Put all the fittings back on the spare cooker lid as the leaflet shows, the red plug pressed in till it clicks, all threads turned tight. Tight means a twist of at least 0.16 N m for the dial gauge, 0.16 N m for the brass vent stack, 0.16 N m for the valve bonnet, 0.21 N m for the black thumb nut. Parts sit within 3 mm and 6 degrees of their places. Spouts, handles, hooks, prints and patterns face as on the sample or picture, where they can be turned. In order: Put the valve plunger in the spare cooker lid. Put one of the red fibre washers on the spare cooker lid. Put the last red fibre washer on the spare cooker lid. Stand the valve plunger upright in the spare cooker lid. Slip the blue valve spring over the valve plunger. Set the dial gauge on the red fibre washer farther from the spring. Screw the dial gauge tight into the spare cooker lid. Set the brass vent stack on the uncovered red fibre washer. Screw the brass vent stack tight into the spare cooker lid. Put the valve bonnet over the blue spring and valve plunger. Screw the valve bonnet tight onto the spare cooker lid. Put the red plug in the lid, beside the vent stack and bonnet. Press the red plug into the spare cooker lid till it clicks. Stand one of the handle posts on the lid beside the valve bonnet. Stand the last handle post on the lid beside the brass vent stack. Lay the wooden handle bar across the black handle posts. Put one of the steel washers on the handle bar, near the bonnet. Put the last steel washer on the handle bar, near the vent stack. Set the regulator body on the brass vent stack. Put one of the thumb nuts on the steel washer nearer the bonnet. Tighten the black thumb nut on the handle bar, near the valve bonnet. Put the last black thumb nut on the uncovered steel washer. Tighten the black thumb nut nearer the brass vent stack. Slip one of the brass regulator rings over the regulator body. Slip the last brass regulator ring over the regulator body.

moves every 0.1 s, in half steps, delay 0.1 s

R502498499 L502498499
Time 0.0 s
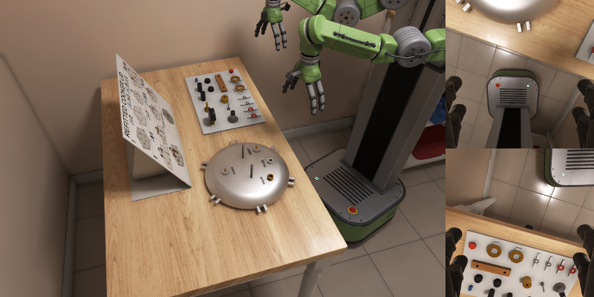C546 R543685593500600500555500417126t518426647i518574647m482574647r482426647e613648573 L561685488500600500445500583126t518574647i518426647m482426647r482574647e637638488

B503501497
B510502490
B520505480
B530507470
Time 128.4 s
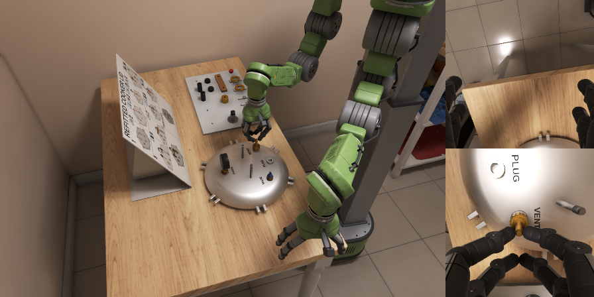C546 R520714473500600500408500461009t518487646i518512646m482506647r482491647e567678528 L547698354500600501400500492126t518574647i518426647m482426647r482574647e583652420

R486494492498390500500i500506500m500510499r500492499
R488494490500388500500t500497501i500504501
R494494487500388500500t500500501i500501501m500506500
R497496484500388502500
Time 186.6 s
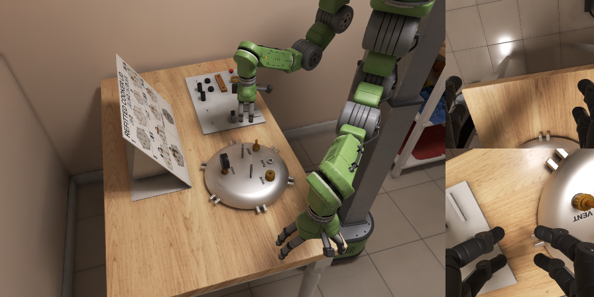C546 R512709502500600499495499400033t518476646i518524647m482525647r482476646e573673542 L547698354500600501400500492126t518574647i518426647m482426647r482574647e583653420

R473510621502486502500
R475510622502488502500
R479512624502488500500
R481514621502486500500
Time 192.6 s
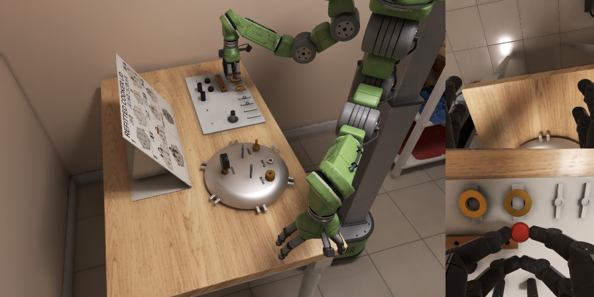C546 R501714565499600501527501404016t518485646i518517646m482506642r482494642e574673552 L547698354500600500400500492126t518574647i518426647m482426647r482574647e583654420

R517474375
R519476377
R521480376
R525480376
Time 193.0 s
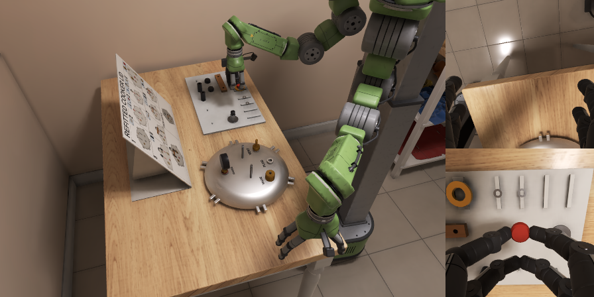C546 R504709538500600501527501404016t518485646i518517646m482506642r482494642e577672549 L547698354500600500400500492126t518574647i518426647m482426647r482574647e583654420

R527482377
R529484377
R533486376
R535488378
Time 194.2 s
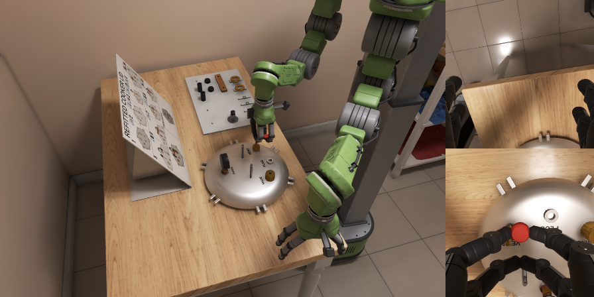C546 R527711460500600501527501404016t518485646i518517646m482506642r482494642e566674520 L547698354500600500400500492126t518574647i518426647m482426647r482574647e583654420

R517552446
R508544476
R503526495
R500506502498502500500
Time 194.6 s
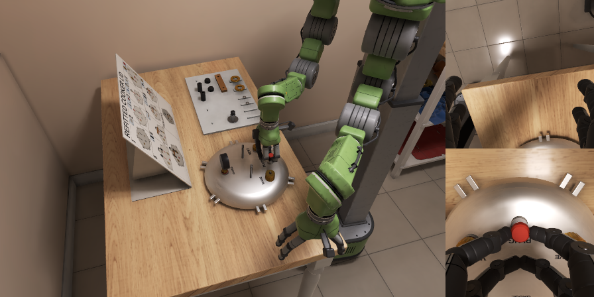C546 R529720452500600500527500404016t518485646i518517646m482506642r482494642e566678516 L547698354500600501400500492126t518574647i518426647m482426647r482574647e583654420

R500498502
hold
hold
R500502502
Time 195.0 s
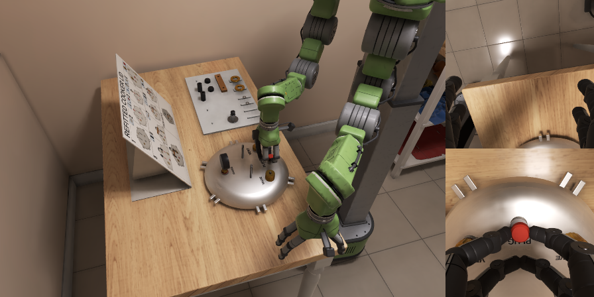C546 R529720452500600500526500403016t518485646i518517646m482506642r482494642e566678516 L547698354500600501400500492126t518574647i518426647m482426647r482574647e583654420

R501504504
R503506504
R503508504
R500510502
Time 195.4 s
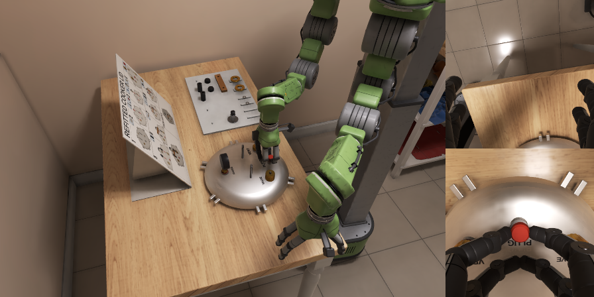C546 R529722452500600500526500403016t518485646i518517646m482506642r482494642e566679517 L547698354500600501400500492126t518574647i518426647m482426647r482574647e583654420

R500508502
R502504502
hold
hold
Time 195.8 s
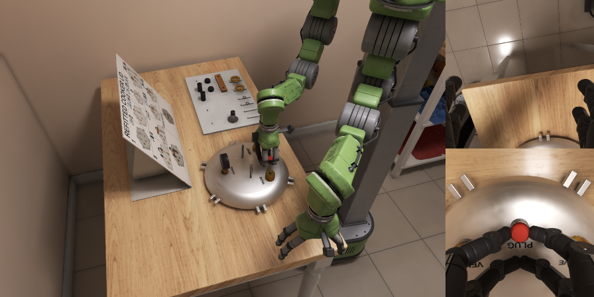C546 R529723452500600500526500403016t518485646i518517646m482506642r482494642e566679517 L547698354500600501400500492126t518574647i518426647m482426647r482574647e583654420

Rt500512495i500483493m500491496r500508496
R502496502t500504499i500494499m500497499r500503499
Rt500499500i500501500m500501500r500499500
R502494502t500499500i500501500m500501500r500499500
R500488502t500498500i500502500m500502500r500498500
R500484502i500502500m500502500r500498500
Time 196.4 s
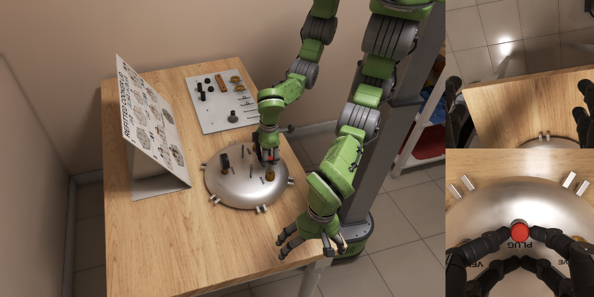C546 R529723452500600500526500403020t518483647i518519647m482507643r482493642e566679517 L547698354500600501400500492126t518574647i518426647m482426647r482574647e583654420

R502484502t500498500i500503500m500502500r500497500
R504486501i500502500m500505501r500495501
Ri500500499m500508503r500492503
R500496502t500499500i500499500m500509503r500491503
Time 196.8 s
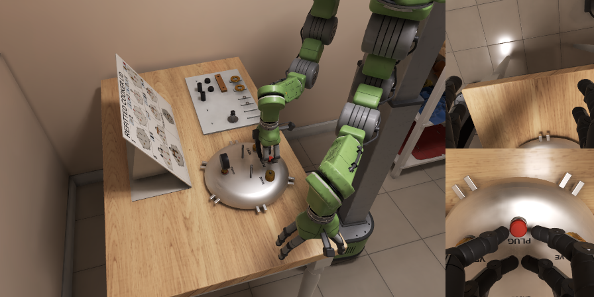C546 R529719452500600500526500403025t518480647i518521647m482511643r482489643e566678516 L547698354500600501400500492126t518574647i518426647m482426647r482574647e583654420

Rt500499500m500508503r500493503
Rr500495501
Ri500501500m500503501r500497501
Rm500502500
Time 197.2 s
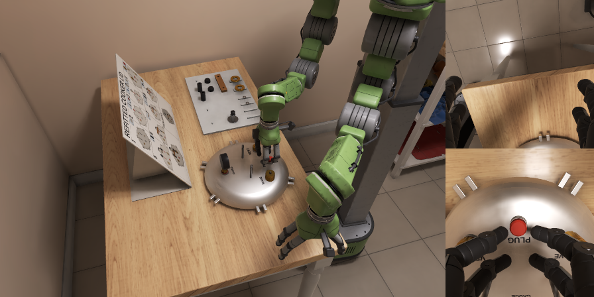C546 R529719452500600500526500403025t518479647i518520646m482519646r482481646e566678516 L547698354500600501400500492126t518574647i518426647m482426647r482574647e583654420

hold
R503498504
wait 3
Rt500505500i500495500m500496500r500504500
hold
Rt500505500m500496500r500505500
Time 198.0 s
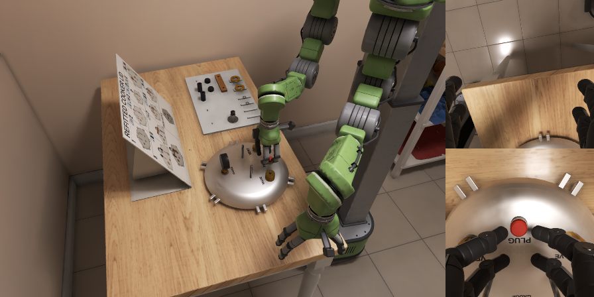C546 R529719452500600500526500403022t518482647i518520646m482519646r482481646e566678516 L547698354500600501400500492126t518574647i518426647m482426647r482574647e583654420

Rt500505500i500495500m500495500r500505500
Rt500505500i500495500r500505500
Rt500505500m500495500r500505500
Rt500505500i500495500m500495500r500505500
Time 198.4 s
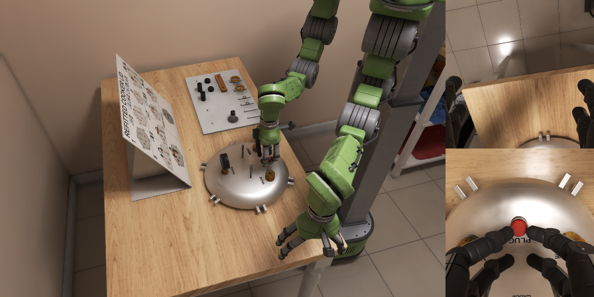C546 R529719452500600500526500403010t518488647i518514646m482514646r482487646e566678516 L547698354500600501400500492126t518574647i518426647m482426647r482574647e583654420

Rt500505500i500495500m500495500r500505500
Rt500505500i500495500m500495500r500505500
Rt500504500i500495500m500495500r500505500
R500500502i500495500m500495500r500504500
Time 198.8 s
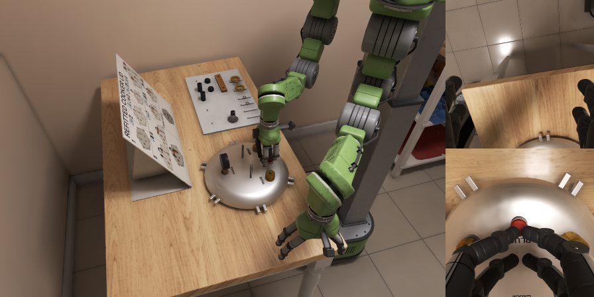C546 R529719452500600500526500403000t518494647i518509647m482509647r482492647e566678516 L547698354500600501400500492126t518574647i518426647m482426647r482574647e583654420

R500504502t500502499i500497499m500498499r500503499
R501508504t500505498i500494497m500494497r500506497
R501510504i500494497
R502512502t500507498i500491497m500492497r500508497
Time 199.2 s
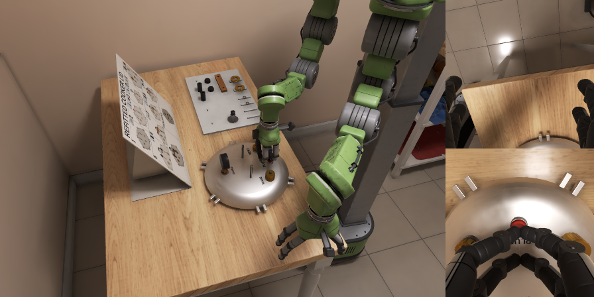C546 R529720452500600500526500403000t518495647i518507647m482507646r482494646e566678517 L547698354500600501400500492126t518574647i518426647m482426647r482574647e583654420

R503516504t500510496i500486494m500486494r500514494
R503520504t500512494i500483492m500483492r500517492
R503526504
R503528504
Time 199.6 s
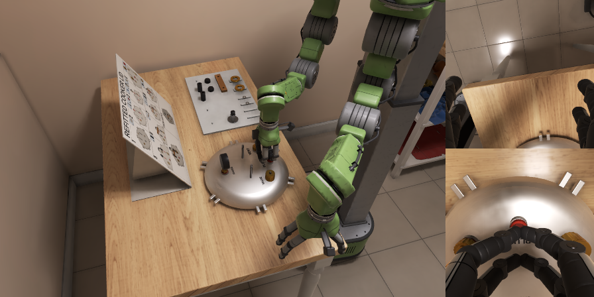C546 R529720452500600499526499403000t518496646i518507646m482506646r482495646e566678516 L547698355500600500400500493126t518574647i518426647m482426647r482574647e583654420

hold
hold
hold
R503518506
R503510506
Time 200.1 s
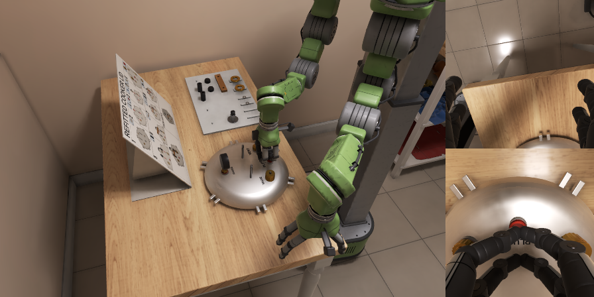C546 R529721452501600500526499403000t518496646i518506646m482506646r482495646e565678516 L547698355500600500400500493126t518574647i518426647m482426647r482574647e583654420

R503504506
R503496506
R503492504
R503490504
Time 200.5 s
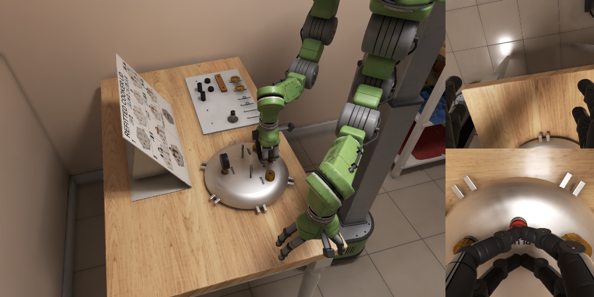C546 R529720452501600500526500403000t518496646i518507646m482506646r482495646e566678516 L547698354500600501400500492126t518574647i518426647m482426647r482574647e583654420

R503492504i500483492
hold
hold
hold
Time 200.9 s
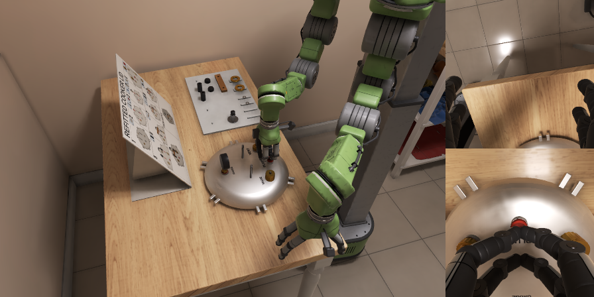C546 R529719452500600500526500403000t518496646i518507646m482506646r482495646e566678516 L547698354500600501400500492126t518574647i518426647m482426647r482574647e583654420

R497478507t500509495i500486493m500487493r500513493
R491458518t500497498i500499497m500499497r500500497
R475450545t500483500i500514500m500514500r500485500
R458454572t500480501i500519501m500519501r500480501
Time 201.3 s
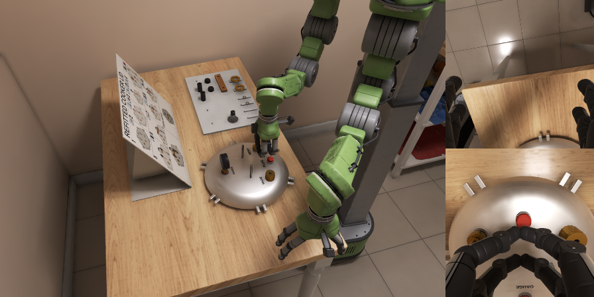C546 R526712457500600500526500403001t518491645i518508645m482508645r482493645e565676518 L547698354500600501400500492126t518574647i518426647m482426647r482574647e583654420

R445466593
R437480605
R434490609
R434496607i500501500m500501500r500499500
